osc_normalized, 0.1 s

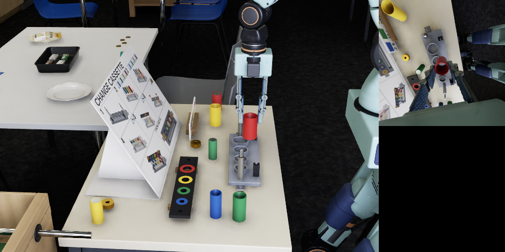R 349 -114 931, 0 1 -100, -100 0 0, 38. Base. Camera 408 1173 1548, 8 -89 -45, -100 -8 -2

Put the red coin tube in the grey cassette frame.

[0.043, -0.104, -0.030, 0.000, 0.000, 0.000, 0.52, 0.000, 0.000, 0.000]
